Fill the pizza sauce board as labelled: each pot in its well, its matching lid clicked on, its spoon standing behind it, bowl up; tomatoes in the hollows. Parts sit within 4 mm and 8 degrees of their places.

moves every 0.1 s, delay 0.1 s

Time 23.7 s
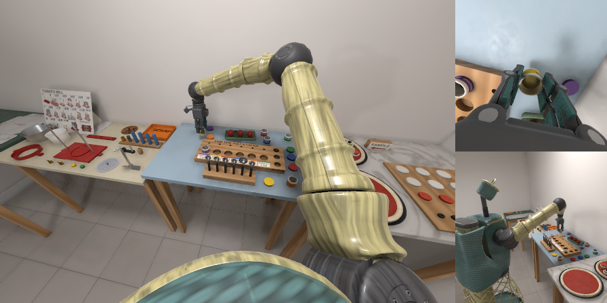C541 R463626447500600501519499598039e549526377 E476541

R525489458e535475486
R525489458e534477485
R525489458e534479484
R526491458e533481484
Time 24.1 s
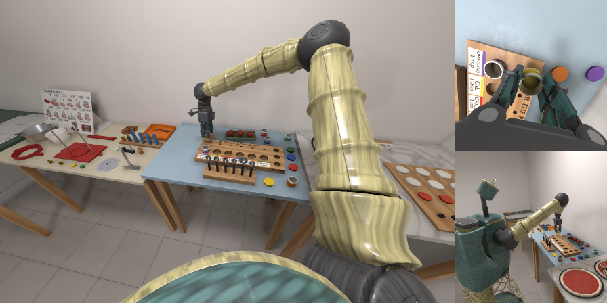C541 R474621429499600501519499598039e564514371 E476541

R525494458e532483484
R523502461e527488487
R519510467e520494491
R512515479
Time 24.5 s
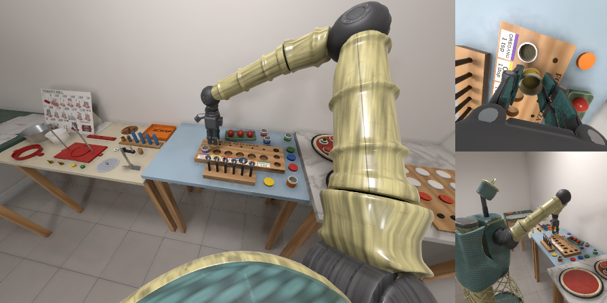C541 R485621413499600501519499598039e578507364 E476541

R506516490
R502511497
hold
R500499499500499500500
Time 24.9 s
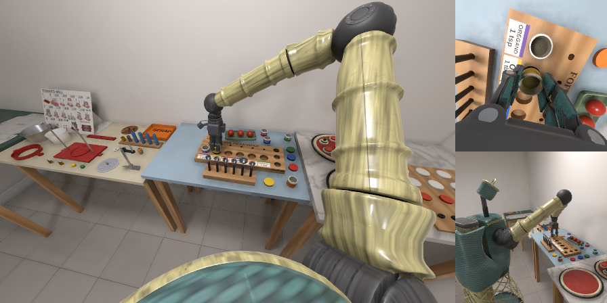C541 R487626409500600500519500598039e580507363 E476541

hold
hold
R499503500
R500506500
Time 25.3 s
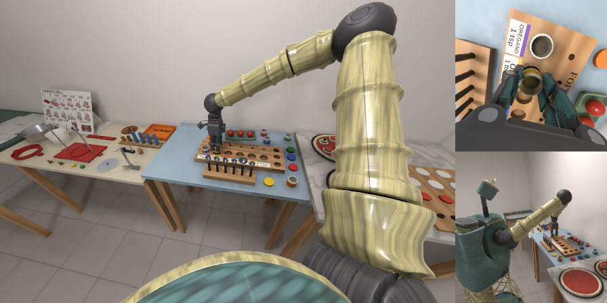C541 R487626408500600500518500598039e581507363 E476541

R500508500
R500509500
R499510499
R499511499
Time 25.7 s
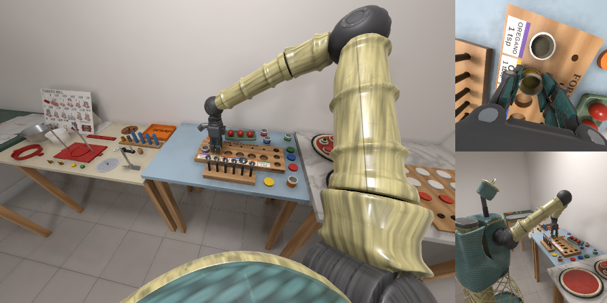C541 R487630409500600500518500598039e579508364 E476541

R500509500
R500506500
hold
hold
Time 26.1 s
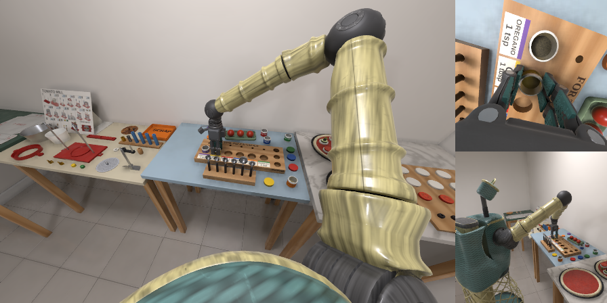C541 R487633409500600500518500598039e578509365 E476541

R499500499500500500519
R500498499
R500492500e504500499
R500486500e507498497
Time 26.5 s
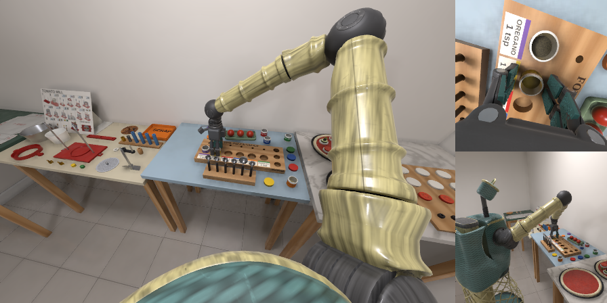C541 R487632408500600500518500598058e578509365 E476541

R505480503
R512476508
R525481517
R538490525e530507494
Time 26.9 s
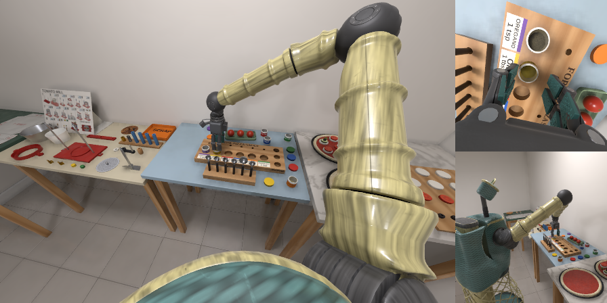C541 R491624411500600501518499598058e583507363 E476541

R545497530e533513496
R546501531e531515497
R545502531e527514497
R545502530e525513496
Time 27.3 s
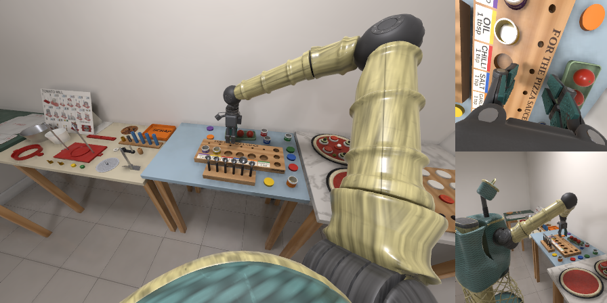C541 R510623424499600500518500598058e596511360 E476541

R546501530e523513496
R546502530e521514497
R546502531e519514498
R545501531e516514499
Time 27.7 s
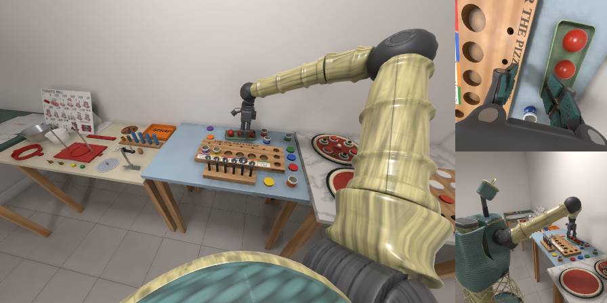C541 R530623437499600500518500598058e607518359 E476541

R545501530e514514499
R545501530e512514500
R544502530500501499500e510514501
R541504528e507514503
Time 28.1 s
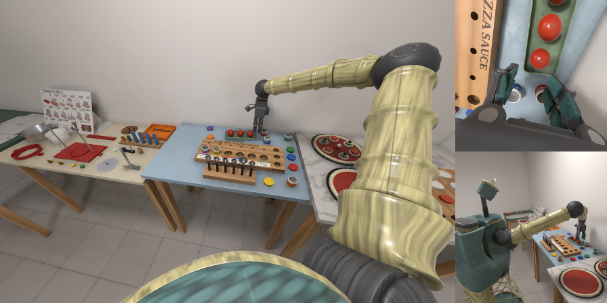C541 R549624451499600500518500598058e614524358 E476541

R531508520
R519509513
R508506506
hold
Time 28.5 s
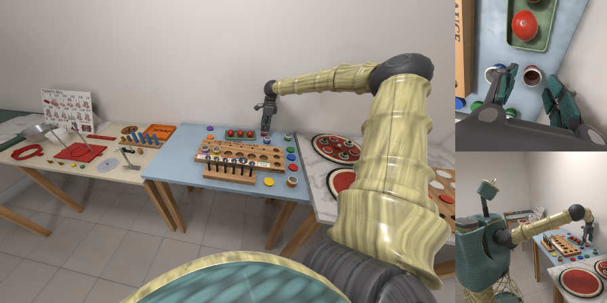C541 R561628459499600499519501598058e616529359 E476541

hold
hold
hold
hold
R499499499
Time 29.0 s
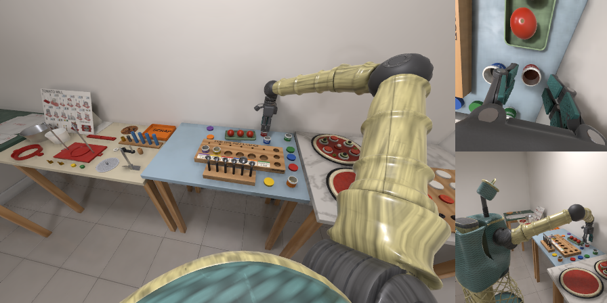C541 R561628459500600500519500598058e616529359 E476541

R499498499
R499498499
hold
hold
R499508500500499500500
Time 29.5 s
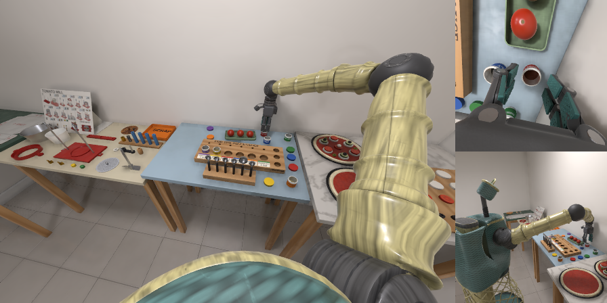C541 R561627459500600500519500598058e616529359 E476541

R498516500
R499520500
R500518499
R500510499501500500500
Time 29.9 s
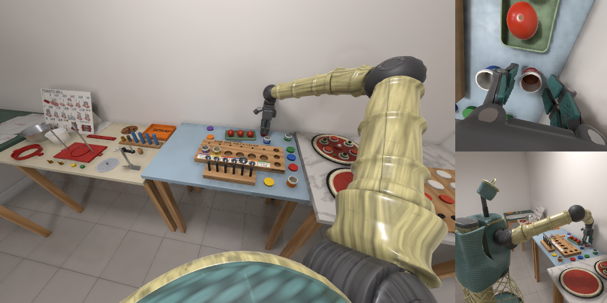C541 R561634459500600500518500598058e615531361 E476541

R499503499
hold
hold
R499500500500500500477
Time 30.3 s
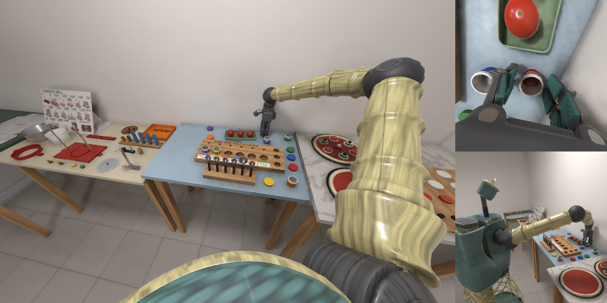C541 R561636459500600500518500598058e615532361 E476541

hold
hold
R500499499
hold
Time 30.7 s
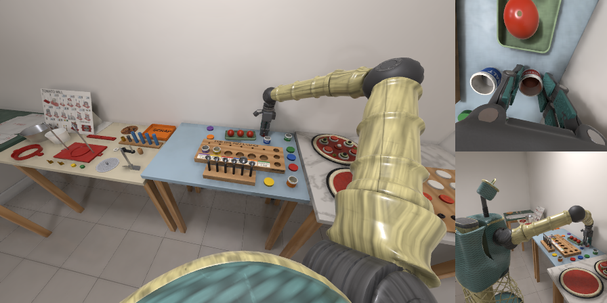C541 R561636459500600500518500598039e615532361 E476541

hold
hold
R498489499e503499498
R496478497
R488468489
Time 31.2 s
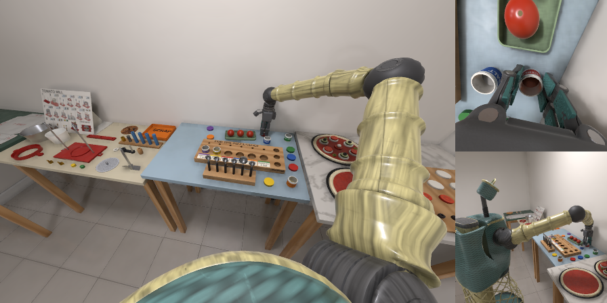C541 R561635459500600500518500598039e615532361 E476541

R479464480
R469470473e501481490
R463479468e498483492
R461489465e495484494
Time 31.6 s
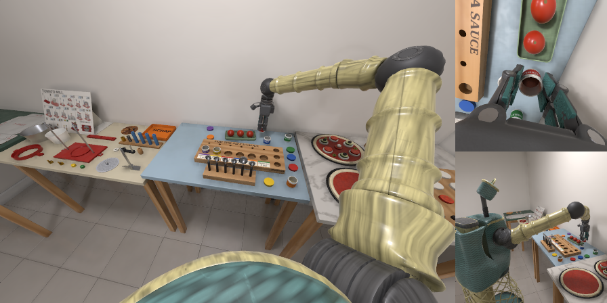C541 R553622452500600501518499598039e617524357 E476541

R460494464e493485496
R459498463e491487499
R459501463e489488500
R459503464e486488501
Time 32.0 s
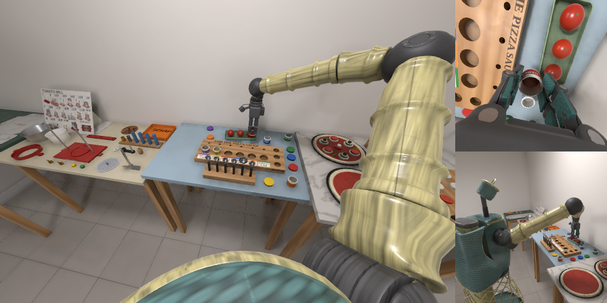C541 R536619436500600501518499598039e614518355 E476541

R460504464e484488502
R460504464e482488503
R460505464e479488504
R460506465e477489505
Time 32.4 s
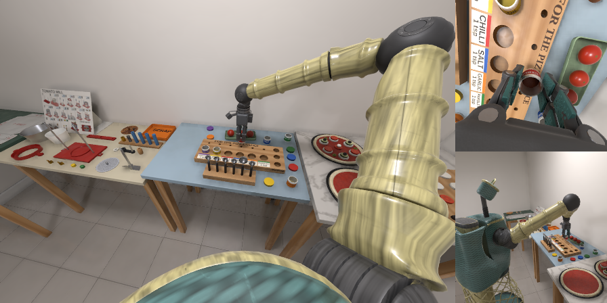C541 R519621421501600501518499598039e606512356 E476541

R463507467e478491505
R473509475
R483510485
R493507494
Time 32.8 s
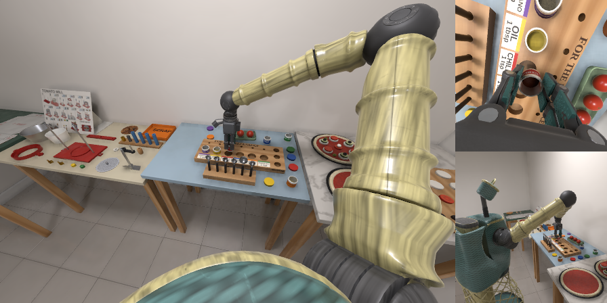C541 R504624407501600501518499598039e597507358 E476541

R498502499
hold
hold
R500503500
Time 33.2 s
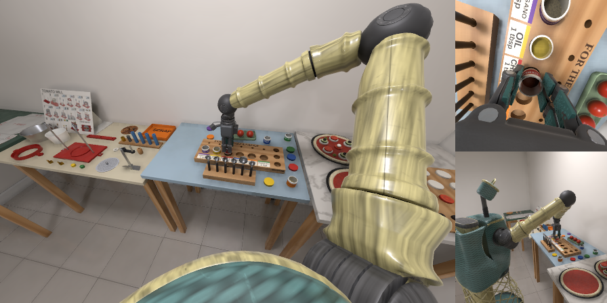C541 R502626406500600500518500598039e595507358 E476541

R500506500
R500508500
R500508499
R500510499
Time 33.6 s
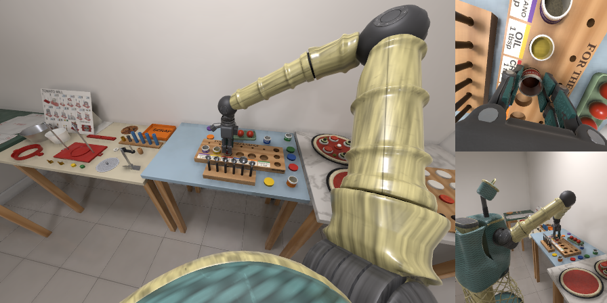C541 R502628406500600500518500598039e594508359 E476541

R500511500
R500509500
R500505500
R500502499
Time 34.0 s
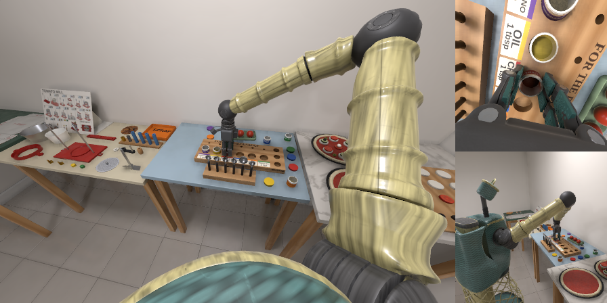C541 R503632406500600500518500598039e593509360 E476541

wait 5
R500501500
hold
hold
R500500500500500500519
R500498500
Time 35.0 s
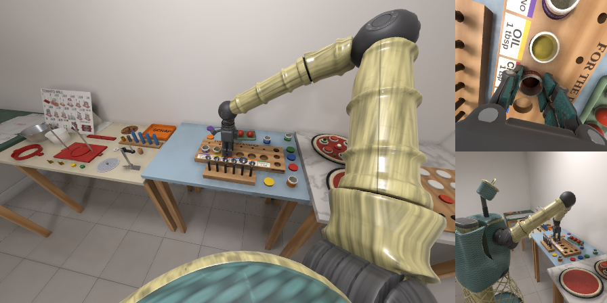C541 R503633406500600500518500598039e593510361 E476541

R500494500e505500499
R500488500
R503481501
R508477504
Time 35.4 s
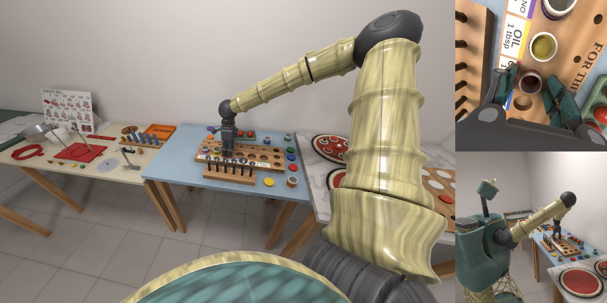C541 R503631406500600500518500598058e594510360 E476541

R520480511
R533488518e529508490
R541496523e533514491
R544501524e531515492
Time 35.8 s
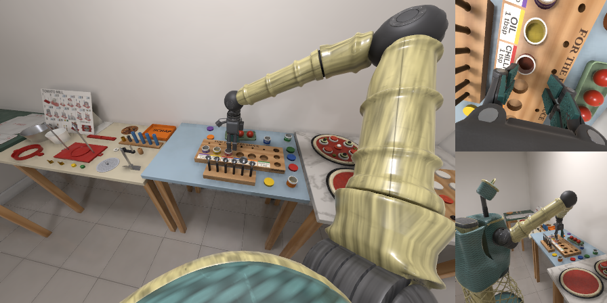C541 R511623411500600500518500598058e603509356 E476541

R544501524e528513492
R543501523e526513492
R544501524e524514492
R545503524e523514492
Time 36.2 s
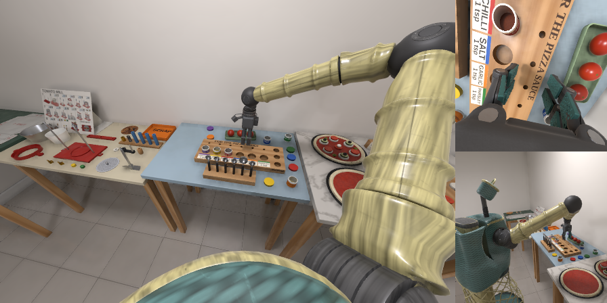C541 R530623421499600500518500598058e616515352 E476541

R544502524e521514493
R543501524e519514494
R542502523
R539504521
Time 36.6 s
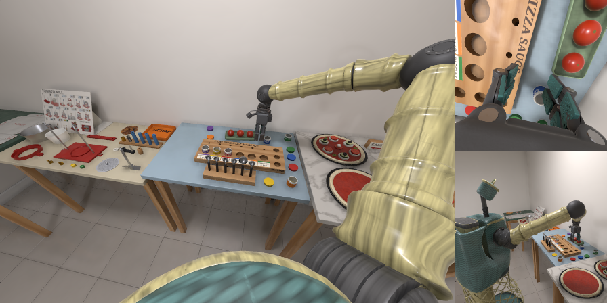C541 R549624431499600500518500598058e625522349 E476541

R528507516
R516509509
R506506504
hold
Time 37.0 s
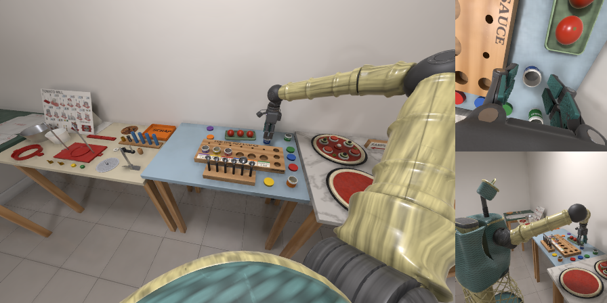C541 R562627438499600500518500598058e629526348 E476541

hold
hold
hold
hold
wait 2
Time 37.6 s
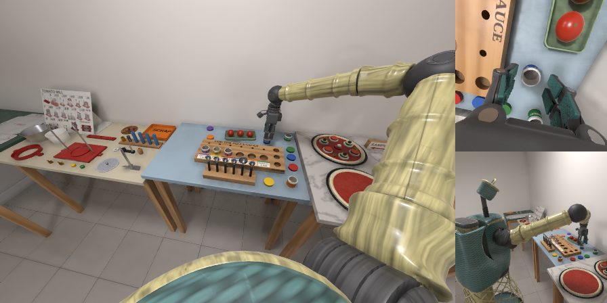C541 R563628439500600500518500598058e629526348 E476541

hold
R499507499
R499515499e499508505
R499519500
R499517500
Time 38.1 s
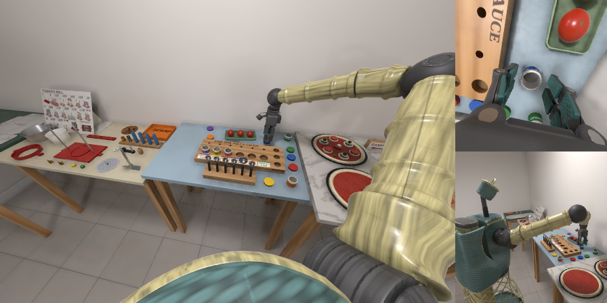C541 R563632439500600500518500598058e629527349 E476541

R499511499
R500504499
hold
R500499500500500500477
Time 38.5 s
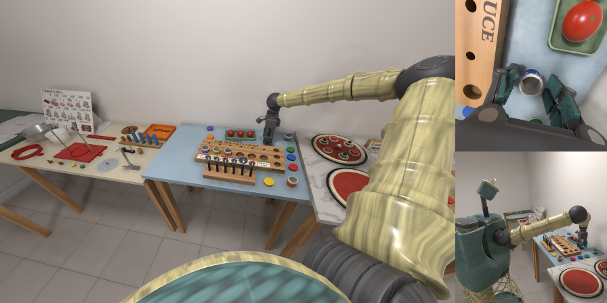C541 R563636439500600500518500598058e628529351 E476541

hold
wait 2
R499500499
hold
hold
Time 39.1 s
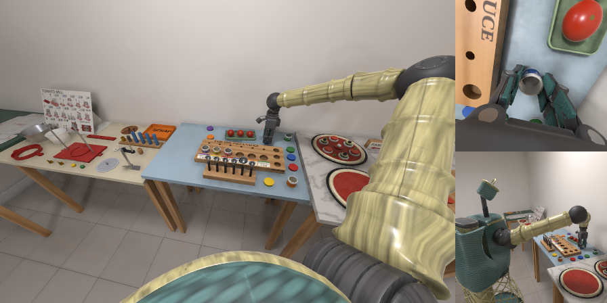C541 R562636439500600500518500598040e628529351 E476541

hold
R498490499
R495480496
R484474487e502490493
R473475477
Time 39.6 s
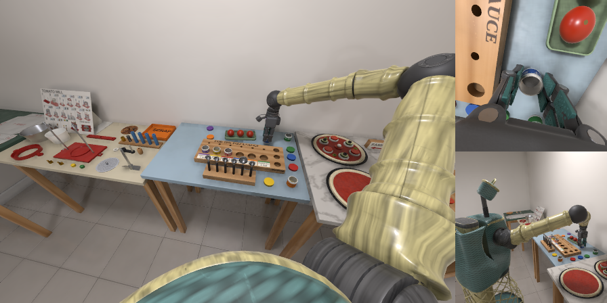C541 R562632438500600500518500598040e628527349 E476541

R465482472
R461489469e491485499
R459494467e489487501
R459496467e486486503
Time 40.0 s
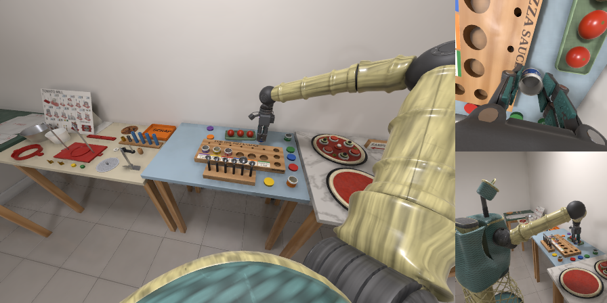C541 R548624427500600501518499598040e626521348 E476541

R459497467e484485504
R459497467e482485504
R460498468e481486505
R463500470499500501500e480487505
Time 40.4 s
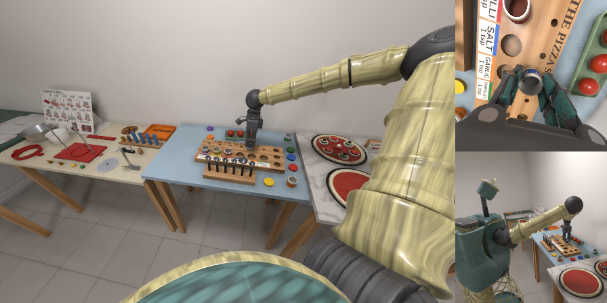C541 R531623413501600501518499598040e619514349 E476541

R472504478e484492506
R483507486e489498505
R493506494
R498503498
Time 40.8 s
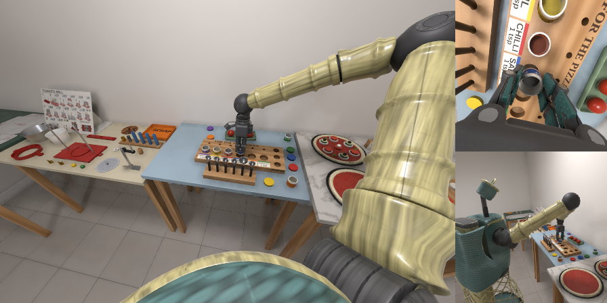C541 R519625403500600500518500598040e612510352 E476541

hold
hold
R500502500
R500505500
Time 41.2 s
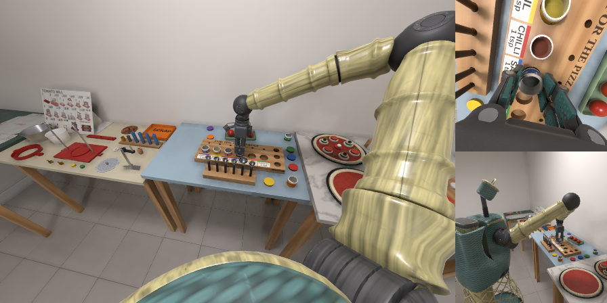C541 R518625403500600500518500598040e611510352 E476541

R500508500
R500509500
R500510500
R500511499
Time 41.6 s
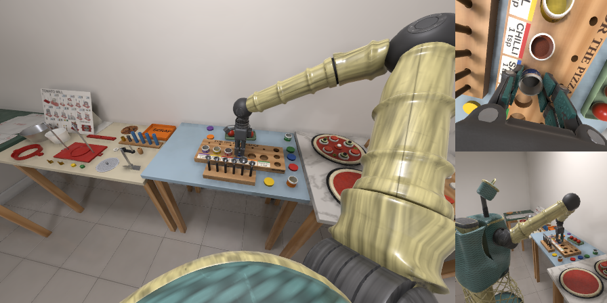C541 R518629403500600500518500598040e610511353 E476541

R500509499
R500505500
R499502500
hold
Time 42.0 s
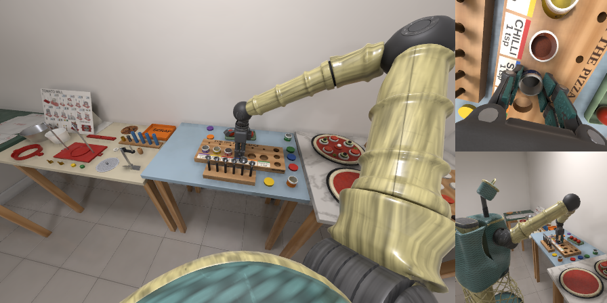C541 R519633403500600500518500598040e609512354 E476541

hold
R500499500500500500518
R500498500
R499493499e505501498
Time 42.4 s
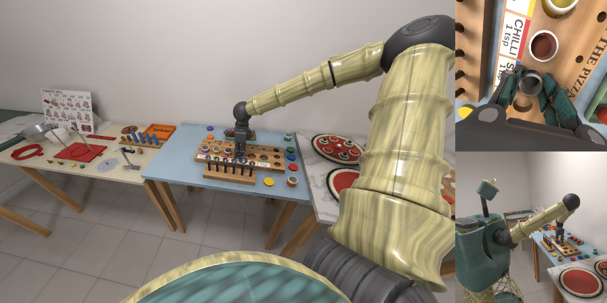C541 R519632403500600500518500598048e609512354 E476541

R500487499
R503480497
R509476493
R521481483
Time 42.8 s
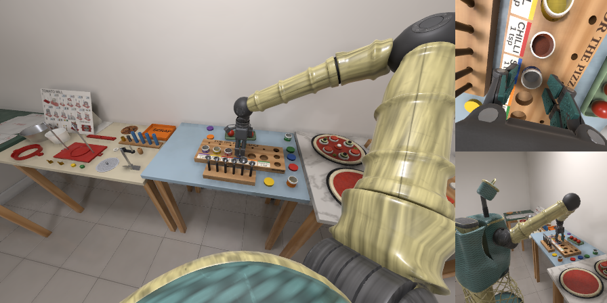C541 R520626402500600500518500598058e611511352 E476541

R532489474e541505473
R539496470e548513470
R541500469e549517468
R540502469e547520467
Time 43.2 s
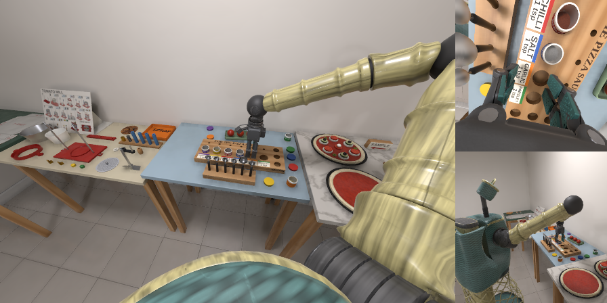C541 R534622391499600500518500598058e627512341 E476541

R538502470e545523467
R528501478
R517501487
R510501492
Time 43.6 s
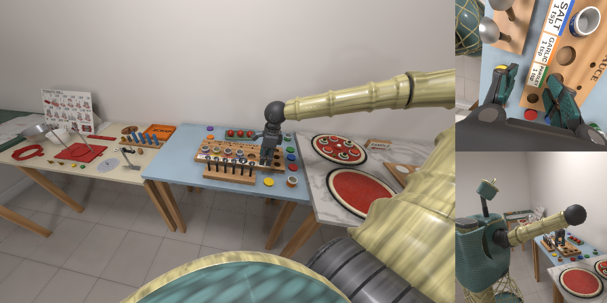C541 R547623381499600500518500598058e646522328 E476541

R509501492
R510500491e519527492
R510500492e529556493
R509502493500500500500e530573495
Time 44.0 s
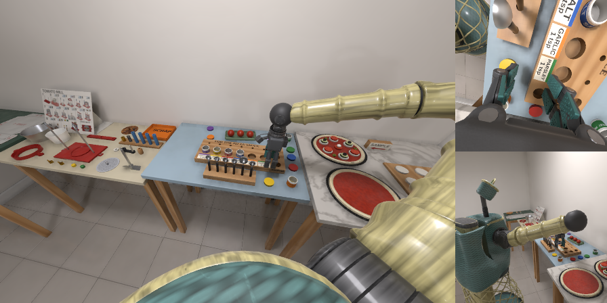C541 R552623377500600500518500598058e653528323 E476541

R509501493e525578495
R510500492e520577493
R513501490e515578489
R515501488e511575487
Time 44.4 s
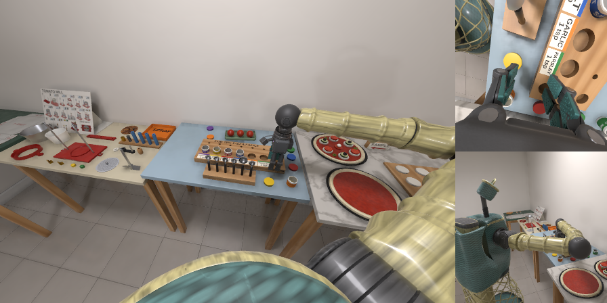C541 R557623374499600500518500598058e664562320 E476541

R515502488e504566488
R515502488e504553485
R515500488500501499500e501543485
R521501483e502542477
